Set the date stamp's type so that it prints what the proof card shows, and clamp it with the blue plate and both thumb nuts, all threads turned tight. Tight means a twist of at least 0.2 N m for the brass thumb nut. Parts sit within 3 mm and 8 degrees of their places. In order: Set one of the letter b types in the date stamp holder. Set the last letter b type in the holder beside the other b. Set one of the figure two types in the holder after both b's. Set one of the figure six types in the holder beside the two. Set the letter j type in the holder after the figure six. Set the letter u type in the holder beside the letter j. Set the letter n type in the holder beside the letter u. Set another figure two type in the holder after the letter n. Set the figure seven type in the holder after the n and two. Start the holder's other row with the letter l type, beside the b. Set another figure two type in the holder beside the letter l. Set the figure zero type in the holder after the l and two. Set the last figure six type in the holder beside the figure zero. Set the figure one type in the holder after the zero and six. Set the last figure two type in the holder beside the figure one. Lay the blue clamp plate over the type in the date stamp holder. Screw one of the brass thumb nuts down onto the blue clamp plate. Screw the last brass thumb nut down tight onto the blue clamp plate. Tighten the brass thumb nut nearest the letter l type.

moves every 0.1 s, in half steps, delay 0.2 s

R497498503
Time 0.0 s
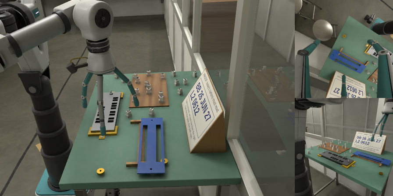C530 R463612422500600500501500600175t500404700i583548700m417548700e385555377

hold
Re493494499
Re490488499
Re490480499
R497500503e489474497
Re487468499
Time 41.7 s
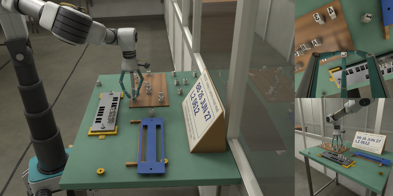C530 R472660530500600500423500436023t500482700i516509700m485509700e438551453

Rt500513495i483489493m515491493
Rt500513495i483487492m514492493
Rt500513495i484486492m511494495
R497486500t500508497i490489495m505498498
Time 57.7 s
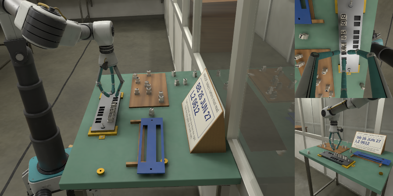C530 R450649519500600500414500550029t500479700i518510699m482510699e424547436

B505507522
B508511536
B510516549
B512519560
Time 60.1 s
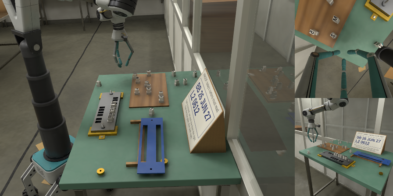C530 R453649603500600500400500502029t500479700i518510699m482510699e470547518

R575504494500514500500
R604506491500518500500
R630508488500522500500
R644508488501524499500
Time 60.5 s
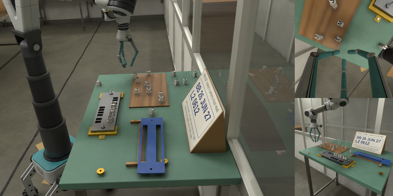C530 R462649602500600500400500508031t500478700i518511699m481511699e470546517

R650508487500526497500
R651508486500528497500
R652504487499528499500e511498529
R651500486500526500500
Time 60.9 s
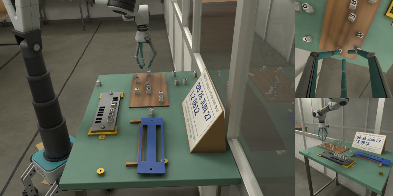C530 R488651600500600500403500523031t500478700i518511699m481511699e470545516

R652496487501526499500
R651496486500526497500
R652496487500528497500
R650496487500528497500
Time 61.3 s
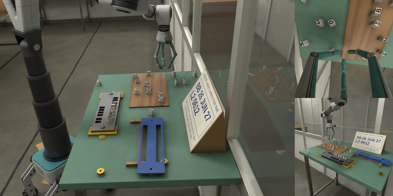C530 R516652598499600500408499538031t500478700i518511699m481511699e472545522

R637498489500524497500
R617502490500520497500e510522611
R587514492498516496500
R558522494498512496500
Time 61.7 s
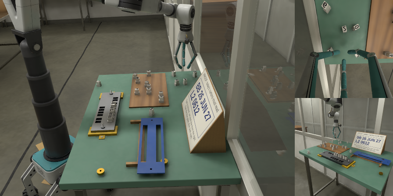C530 R539652596499600500414499551031t500478700i518511699m481511699e475549536

R528520496
hold
hold
hold
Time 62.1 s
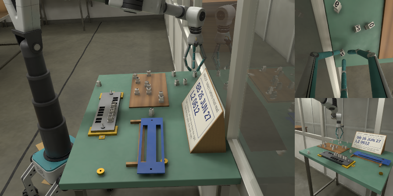C530 R553656595499600500419499558031t500478700i518511699m481511699e475553552

hold
hold
hold
R493494496
hold
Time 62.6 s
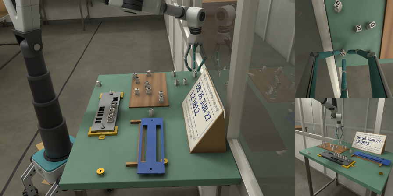C530 R553656595500600500419500558031t500478700i518511699m481511699e475553553

hold
hold
hold
R493510502
R492524503
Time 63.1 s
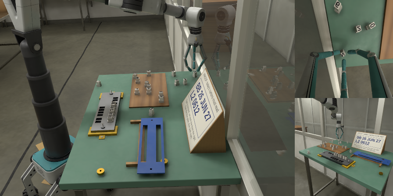C530 R553656594500600500419500558031t500478700i518511699m481511699e475553552

R493528502
R494522500t500503500i498499500m502499500
R494510500t500505500i496498500m504498500
R493502499t500505500i496498500m504498500
